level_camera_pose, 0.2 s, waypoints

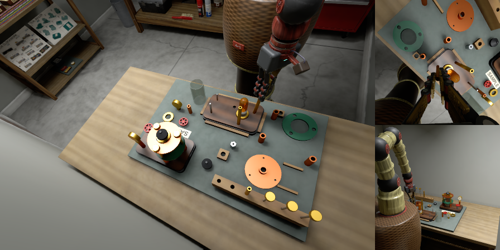R 162 515 397, -11 99 -5, -90 -12 -42, 9. Base. Camera 668, -16 85 50, 98 19 0
R541629349489599495410488458009 B500500500

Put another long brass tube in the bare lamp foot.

R538629348497600499410497457000
